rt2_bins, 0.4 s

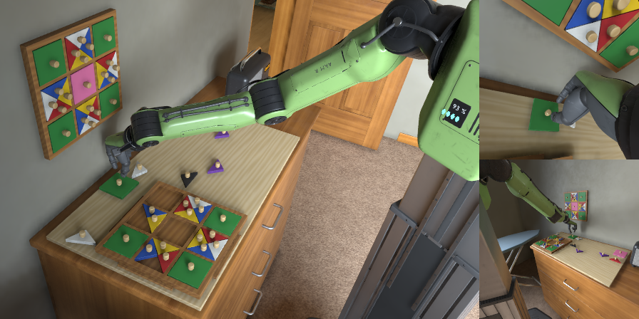R 458 -612 76, 1 -6 -100, 16 -99 6, 12, tips 15 27 124, 16 66 126, 6 43 74, -10 40 66. Base. Camera 753 219 802, -51 -60 -61, -81 57 11

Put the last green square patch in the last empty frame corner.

0 129 129 119 130 128 132 222 128 128 128 128 128 128 128 128 128 128 128 128 128 128 128
